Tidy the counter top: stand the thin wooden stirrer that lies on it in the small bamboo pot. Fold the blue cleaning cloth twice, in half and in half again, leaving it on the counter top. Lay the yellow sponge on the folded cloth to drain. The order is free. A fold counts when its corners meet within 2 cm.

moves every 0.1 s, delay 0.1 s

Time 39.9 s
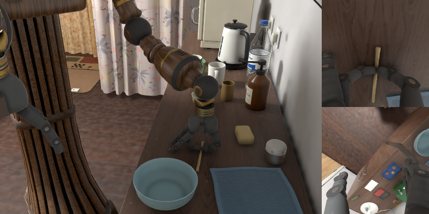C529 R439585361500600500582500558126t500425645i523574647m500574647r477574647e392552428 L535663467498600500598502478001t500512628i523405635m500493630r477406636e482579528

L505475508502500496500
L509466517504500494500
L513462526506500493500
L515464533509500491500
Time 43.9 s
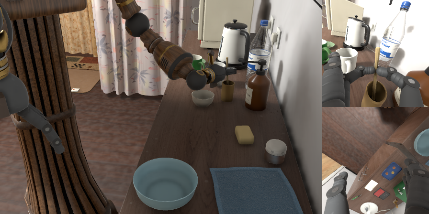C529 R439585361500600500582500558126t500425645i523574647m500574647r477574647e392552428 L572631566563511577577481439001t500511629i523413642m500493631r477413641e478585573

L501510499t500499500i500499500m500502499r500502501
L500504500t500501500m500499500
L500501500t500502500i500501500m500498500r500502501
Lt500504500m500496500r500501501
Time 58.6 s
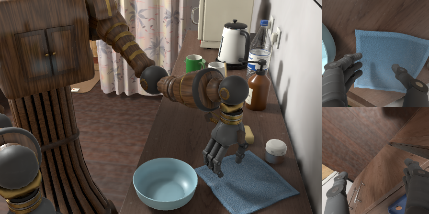C529 R439651361500600500582500558126t500425645i523574647m500574647r477574647e392617428 L549650432500600497586501550066t500547645i523463647m500464646r477464646e497613499

L495498482499501499500t500490500i500512500m500512500r500511500
L495499482500501499500t500488500i500505500m500505500r500505500
L495498481500501499500t500488500i500505500m500505500r500504500
L495498483499501499500t500488500
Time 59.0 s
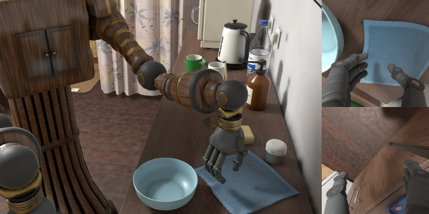C529 R439651361500600500582500558126t500425645i523574647m500574647r477574647e392617428 L547649424502600497587500549044t500536645i523474647m500474646r477475646e495607494

L495498485t500499500m500502500
L497499492500501500500t500496499i500504499m500504499r500504499
Lt500498500i500501500m500499500r500499500
Lt500495499i500501500m500501500r500501500
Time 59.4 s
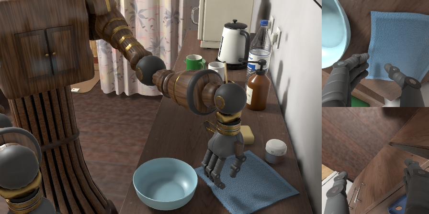C529 R439651361500600500582500558126t500425645i523574647m500574647r477574647e392617428 L546649419502600497588500548034t500530645i523478646m500478646r477478646e494601490

Lt500497500i500499500m500499500r500499500
L500501500i500501500m500501500r500501500
L498507502501502501500t500498500i500499500m500500501r500500501
L497514504502503501500i500501500m500501500r500501500
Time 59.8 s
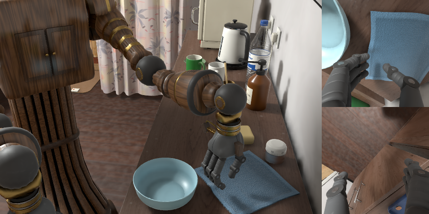C529 R439651361500600500582500558126t500425645i523574647m500574647r477574647e392617428 L546649419502600497588500547031t500526645i523478646m500478646r477477646e494601490

L498517504502503501500i500499500m500499500r500500501
L498518502502502501500r500499500
L499516501m500499500r500499500
L500514500
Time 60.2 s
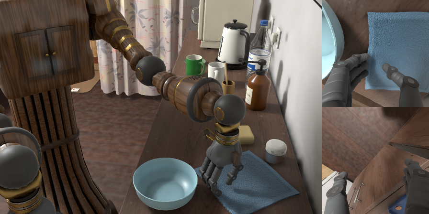C529 R439651361500600500582500558126t500425645i523574647m500574647r477574647e392617428 L545657420500600500590500544031t500525645i523477646m500477646r477477647e494601490

L500508500
hold
hold
Lt500497500i500502500m500502500r500503500
L501502501i500501500r500502500
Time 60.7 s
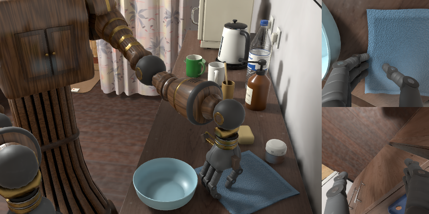C529 R439651361500600500582500558126t500425645i523574647m500574647r477574647e392617428 L545659420500600499590500544030t500525644i523478646m500477646r477477647e494600490

L502502502t500492498i500504499m500504499r500504499
L502502502t500489497i500506499m500506499r500506499
L502502502t500490497i500506499m500506499
L503502502t500492498i500505499m500505499r500505499
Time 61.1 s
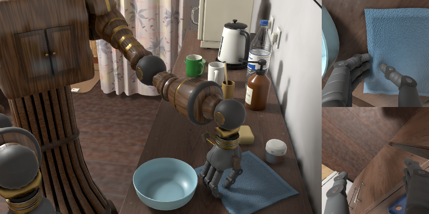C529 R439651361500600500582500558126t500425645i523574647m500574647r477574647e392617428 L545659420500600499590500544018t500518643i523482645m500482646r477481646e495600490

L503501502t500494498i500504499m500504499r500505499
L503501502i500504500m500504500
L503501502t500496499r500504500
L502501502i500503500m500503500
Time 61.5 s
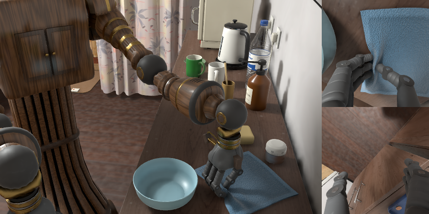C529 R439651361500600500582500558126t500425645i523574647m500574647r477574647e392617428 L546660421500600499590500544007t500511641i523486645m500486645r477486645e495600490

L502501502t500497500r500503500
L503501502t500497500i500503500m500503500
L503501502r500502500
L502501501t500497500i500503500m500503500r500502500
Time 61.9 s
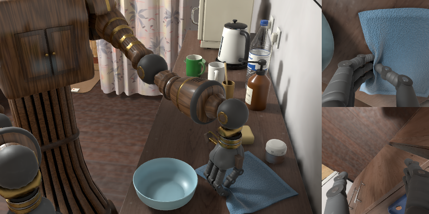C529 R439651361500600500582500558126t500425645i523574647m500574647r477574647e392617428 L547660421500600499590500544004t500509641i523489645m500488645r477489645e496600490

Lt500497499m500504499r500503500
Lt500496499i500502500
Li500502500m500505499
Lt500496499r500502500
L501499501i500502500
L505494503500500499500t500495499m500506499
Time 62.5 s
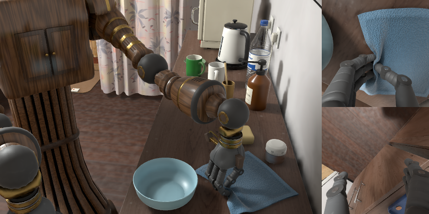C529 R439651361500600500582500558126t500425645i523574647m500574647r477574647e392617428 L547660422500600499590500544003t500508642i523492645m500488646r477492645e496599490

L511489505500500498500t500495498r500502499
L515483507500500497500t500494498i500502500m500507498r500502499
L518480508500500496500
L524485511500500495500r500502500
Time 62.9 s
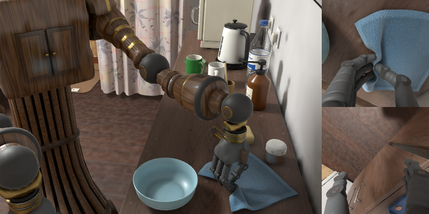C529 R440651361500600500582500558126t500425645i523574647m500574647r477574647e392617428 L552655423503600500590498544002t500508642i523493645m500488646r477493645e497599491

L529490513500501494500
L530496514500501494500t500494497i500502499m500508498
L528500513500500495500
L523502511500500496500
